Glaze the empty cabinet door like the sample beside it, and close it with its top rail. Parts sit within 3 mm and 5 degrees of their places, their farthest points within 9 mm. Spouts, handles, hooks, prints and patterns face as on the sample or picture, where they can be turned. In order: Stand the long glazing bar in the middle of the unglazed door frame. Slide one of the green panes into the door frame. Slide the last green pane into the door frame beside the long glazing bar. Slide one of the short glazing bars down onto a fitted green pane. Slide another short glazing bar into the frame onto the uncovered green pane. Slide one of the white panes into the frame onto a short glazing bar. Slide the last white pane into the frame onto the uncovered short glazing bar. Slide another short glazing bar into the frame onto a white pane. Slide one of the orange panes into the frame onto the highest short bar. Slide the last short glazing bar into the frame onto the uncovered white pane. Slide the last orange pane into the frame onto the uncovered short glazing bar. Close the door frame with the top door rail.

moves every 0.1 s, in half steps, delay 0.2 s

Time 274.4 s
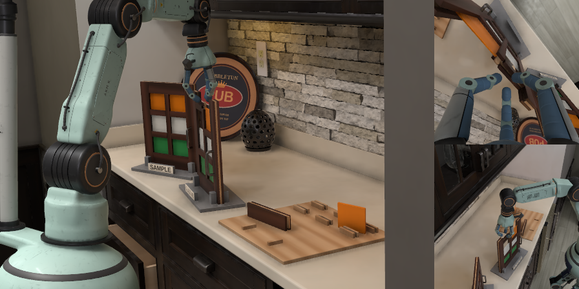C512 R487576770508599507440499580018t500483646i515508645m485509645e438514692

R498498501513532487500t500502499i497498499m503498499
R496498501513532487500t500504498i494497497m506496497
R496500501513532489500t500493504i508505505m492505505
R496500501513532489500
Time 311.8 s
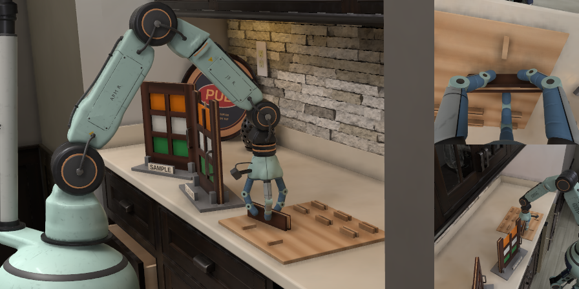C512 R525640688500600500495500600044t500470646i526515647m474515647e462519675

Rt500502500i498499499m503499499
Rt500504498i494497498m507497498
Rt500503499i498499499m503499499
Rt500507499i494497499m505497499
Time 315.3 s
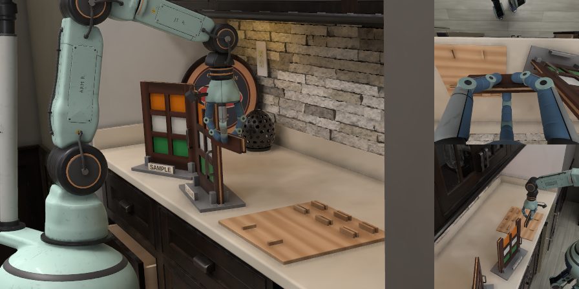C512 R499590703501600501508499600024t500481646i517509646m481511646e425505666

R462418549501508502500
R472420557500508502500
R486428569500508502500
R498440580502506500500
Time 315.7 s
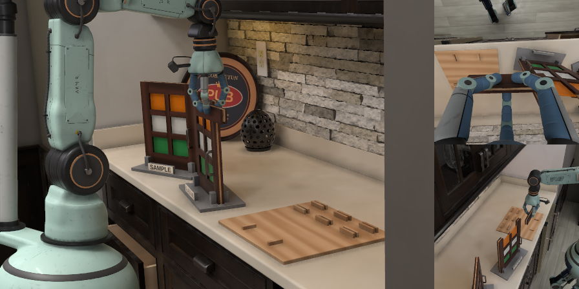C512 R490572712500600501513499599024t500481646i517509646m481511646e418504663

R505454592502506500500i497501499m504497498
R508468596502508500500
R507486600502508500500
R503500601502506500500
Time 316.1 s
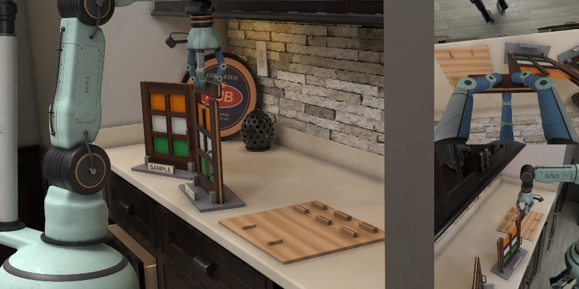C512 R490560730500600501519499598024t500481646i517509646m481511646e425505668

R492510595502506500500
R485516583502506500500
R481516563502506500500
R481514545
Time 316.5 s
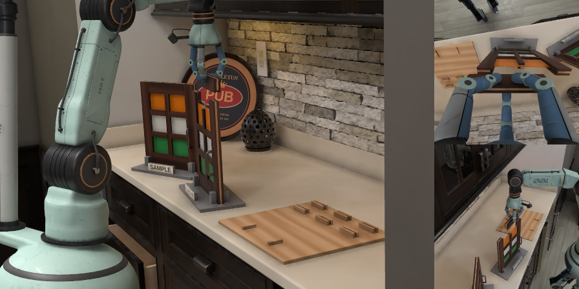C512 R489560751500600501524499597024t500481646i516509645m481511646e435509681

R488508524
R496504507
R500500500
hold
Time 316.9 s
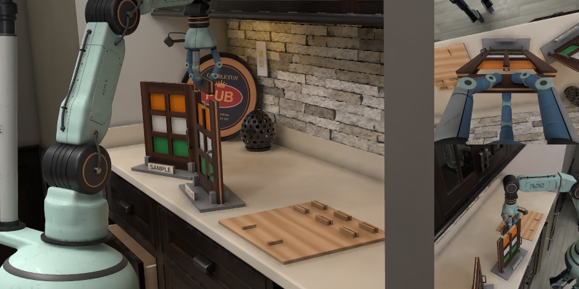C512 R486563759500600502526498597024t500481646i516509645m481511646e437512687

hold
hold
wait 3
R500510502498500500500i498502500m505497498
R499520504496500499500
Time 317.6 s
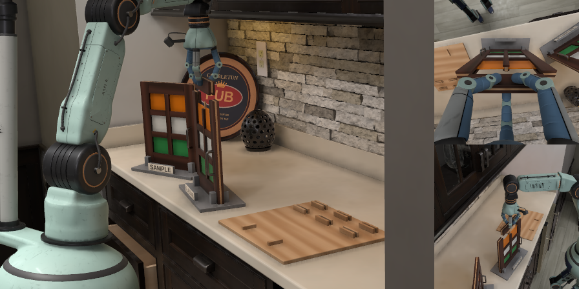C512 R486563759500600502526498597024t500481646i516509645m481511646e437512687

R497516503i498499499
hold
hold
hold
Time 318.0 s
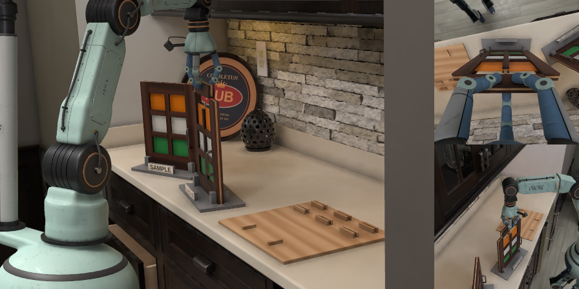C512 R486566760500600500526500597024t500481646i517509646m481511646e437512688

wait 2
Ri498501499
hold
Ri498501500
hold
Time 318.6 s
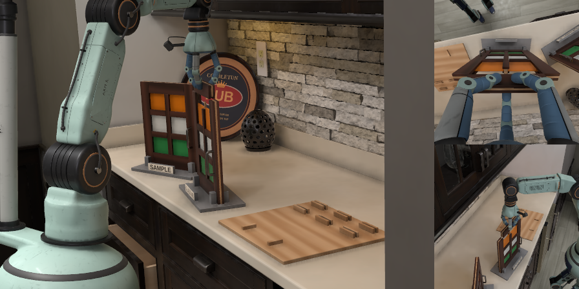C512 R486566760500600501526499597024t500481646i517509645m481511646e437512688

hold
R502500500
R502502499
R500506498
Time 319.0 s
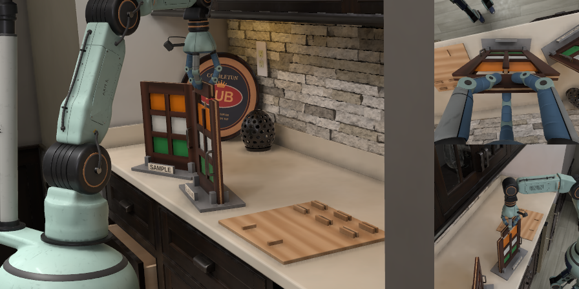C512 R486566760500600501526499597024t500481646i517509646m481511646e437512688

R500508500
R500510500
R500512500
hold
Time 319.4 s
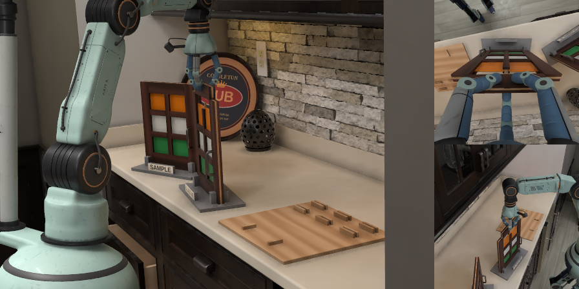C512 R486567760500600501526499597024t500481646i517509646m481511646e437512688

R500504500
hold
hold
hold
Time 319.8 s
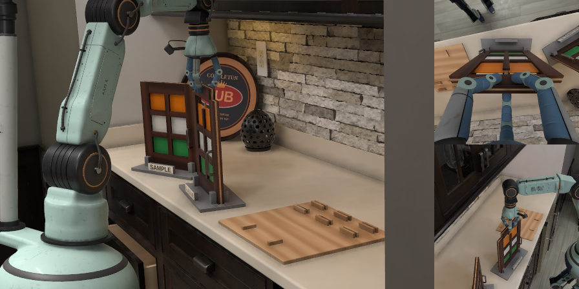C512 R486568760500600501526499597023t500481646i517509646m481511646e437512688

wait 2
Rt500504499i493499498m508494497
Rt500507497i489497495m512492494
Rt500507497
R500504500t500507497m513492494
R500506500i492500497
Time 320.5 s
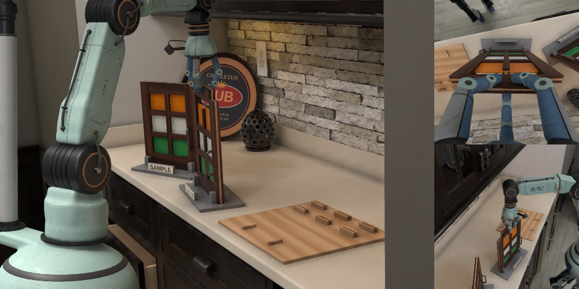C512 R486568760500600501526499597021t500482645i515508645m481511646e437512688

R500508500
R502510500i492501498m513491494
R502510500
R500508500
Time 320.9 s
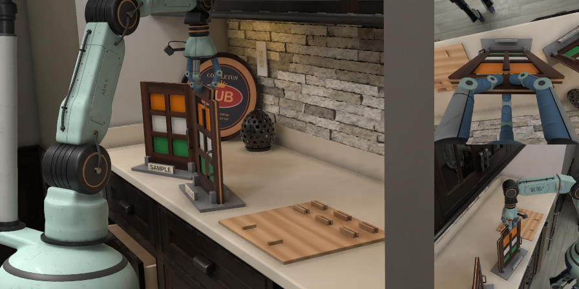C512 R486569759500600501526499597019t500484644i513506644m481511646e437512688

hold
hold
Ri492503497
hold
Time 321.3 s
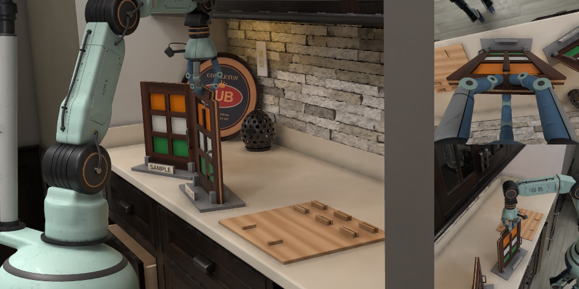C512 R486570760500600501526499597018t500485644i513506644m481511647e437512688

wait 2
Rt500502499i496502499m507495497
Rt500499500i500499500m501500500
Rt500498500i502501500m498501500
Rt500496500i504502500m497502500
Rt500488501i511508501m492505499
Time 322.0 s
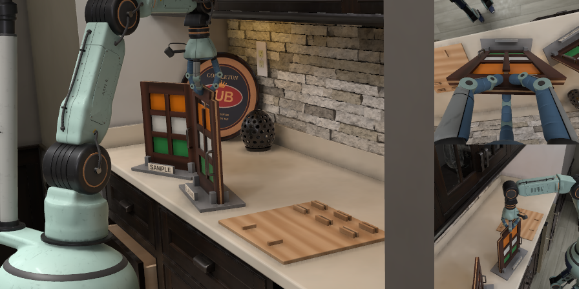C512 R486570760500600501526499597020t500484644i513506644m480512647e437512688

Rt500483502i513509502m490506500
Rt500488502m494503500
R500498500m498501500
Ri503502501
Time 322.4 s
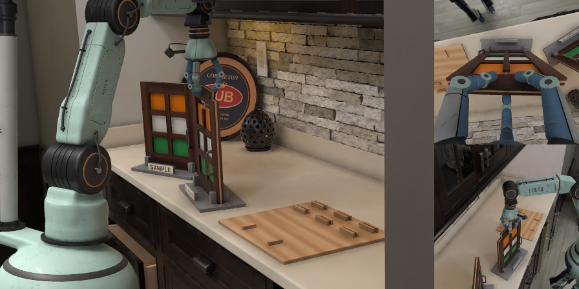C512 R486570760500600501526499597044t500470646i524513645m472517647e437512688

hold
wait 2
R500498500
hold
R500506500
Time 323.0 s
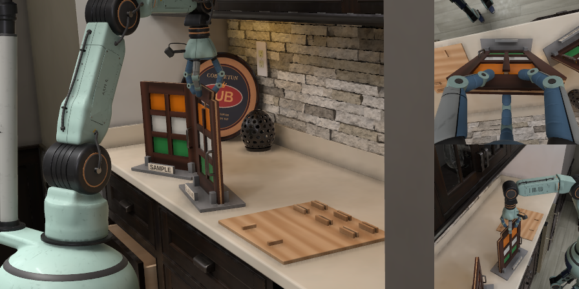C512 R486570760500600501526499597050t500467647i528516646m471517647e437512688

R500520502
R500542502
R500568500
R500578500
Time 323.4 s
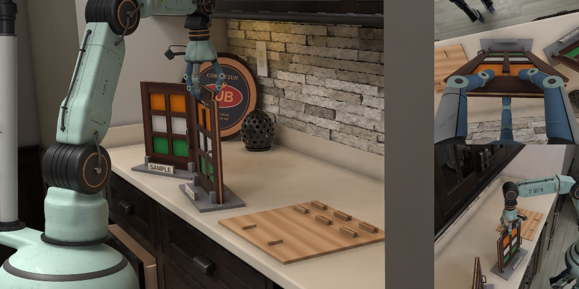C512 R486573760500600501526499597050t500467647i528516646m471517647e437512688

R500572500
R500556500
R500538498
R500528498
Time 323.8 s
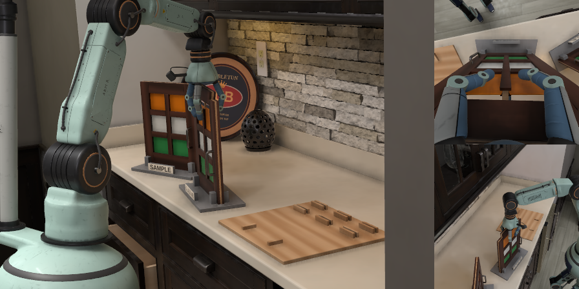C512 R486588760500600500526500597050t500467647i528516646m471517647e438513689

R500528500
R500522500
R500512500
hold
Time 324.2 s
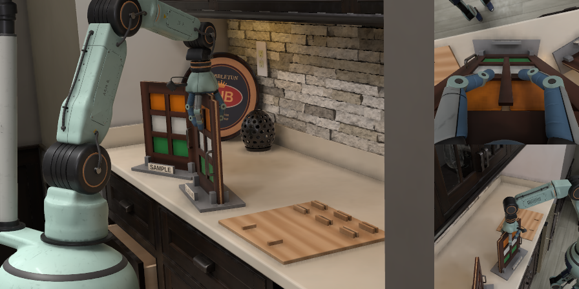C512 R486594760500600501526499597050t500467647i528516646m471517647e438513689

hold
hold
R500512500
R500520500
R500524500
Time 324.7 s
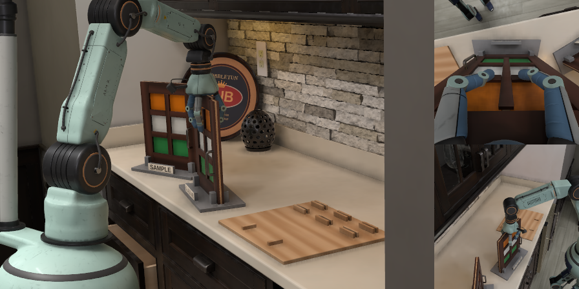C512 R486595760500600501526499597050t500467647i528516646m471517647e439513689

R500526500
R500528500498500501500
R500526500
R500512500
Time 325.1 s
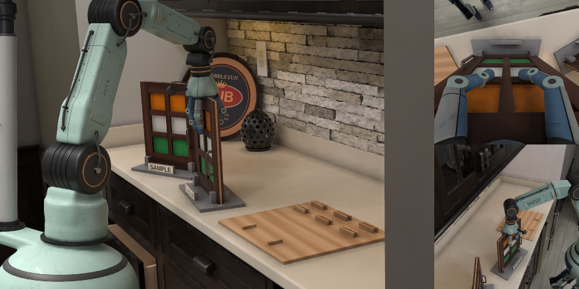C512 R486597760501600501526498597050t500467647i528516646m471517647e439513690

R500494500t500505500i496498500m504498500
R500464502
R501430502t500505500i496498500m504498500
R500414500t500501500i499500500m502499500
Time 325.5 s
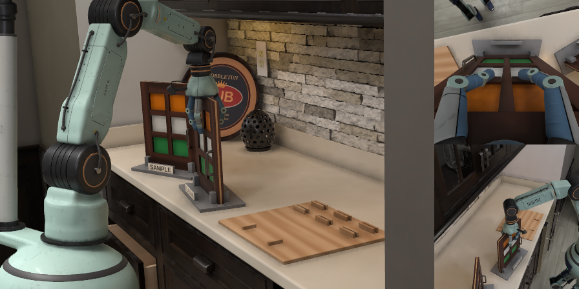C512 R486596760500600500526500597048t500468647i527516646m472516647e439513690

R500416500t500502499i497499499m503498499
R500448500t500502500i498499500m503498500
R500482500t500502499i498498499m502498499
Rt500502500
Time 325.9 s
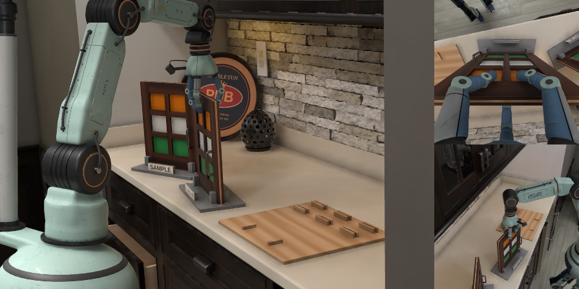C512 R486580760500600500526500597039t500473646i524514646m475514646e437512688

Ri499499500m502499500
Ri499500500
Rt500504501i498499501m503499501
Ri497499501m503498501
Rt500504500m504498500
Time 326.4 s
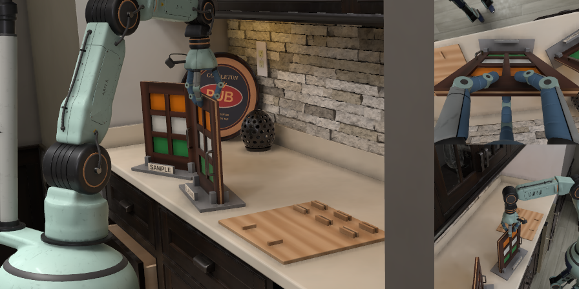C512 R486577760500600500526500597033t500476646i522512646m479512646e437512688

Ri499500500m501499500
Rt500503499i498499499m503498499
Rt500503499i497498499
Rm504498498
hold
Ri499500500
Ri499501500m503498499
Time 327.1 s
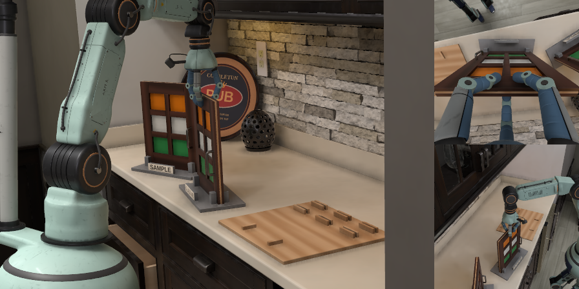C512 R486578760500600500526500597025t500480647i518510646m481511647e437512688

R500494500
R500490500
hold
hold
hold
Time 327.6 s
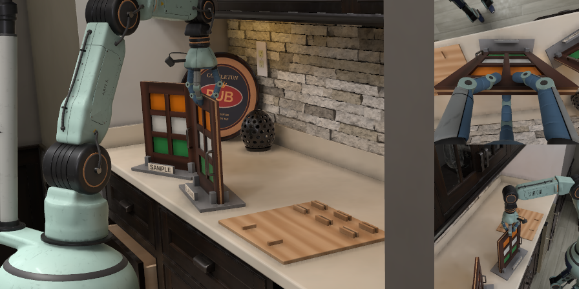C512 R486576760500600500526500597025t500480646i518510646m481511647e437512688

Rt500501500m502499500
Rt500499500i499500500m500500501
Rt500498500i502501500m498501500
Rt500496500i504502500m496502499
R502500500t500488500i510506500m491505499
Rt500488500
Rt500492500
hold
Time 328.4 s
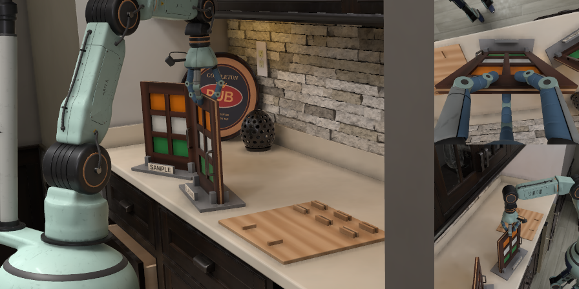C512 R486576760500600500526500597040t500472647i524513646m475514647e437512688

hold
Ri501501500
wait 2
R498482500
R494450499500500498500
R475440494502500492500
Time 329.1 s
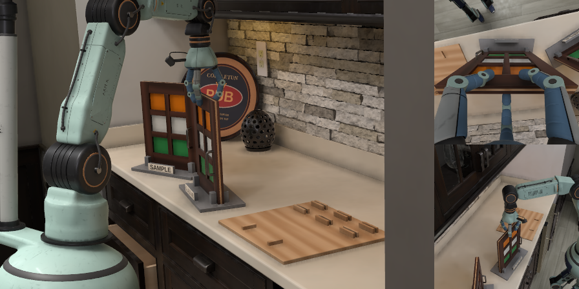C512 R486576760500600500526500597050t500467647i529517646m471516647e437512688

R446454485504500484500
R421472479505500479500
R409480475508500473500
R427488479507500479500
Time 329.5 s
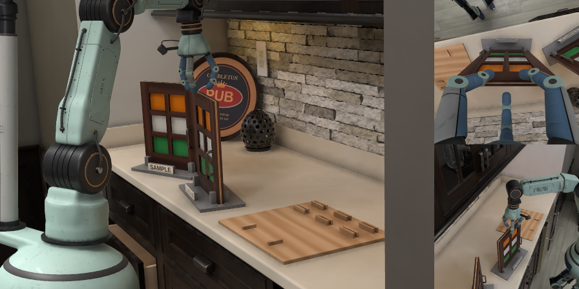C512 R481566758506600501526497597050t500467647i529517646m471517647e432509683

R465496490
hold
hold
R500500500500500500500
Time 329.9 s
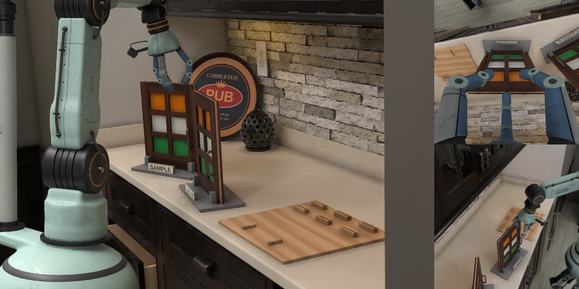C512 R466563754520598506525489596050t500467647i529517646m471517647e423505670

hold
hold
hold
hold
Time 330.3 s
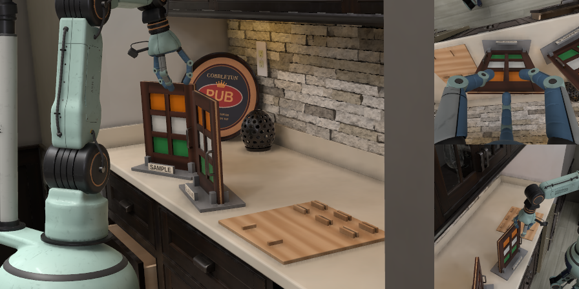C512 R467563755520598506525489596050t500467647i529517646m471517647e424505670

hold
hold
hold
hold
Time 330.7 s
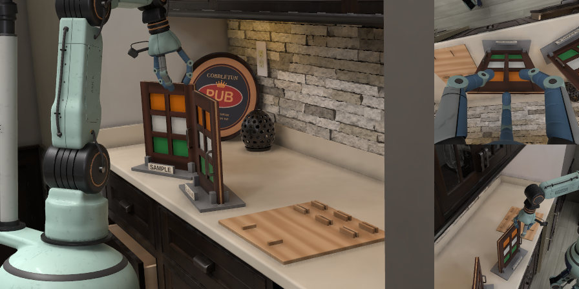C512 R467563755520598506525489596050t500467647i529517646m471517647e424505670

hold
hold
hold
hold
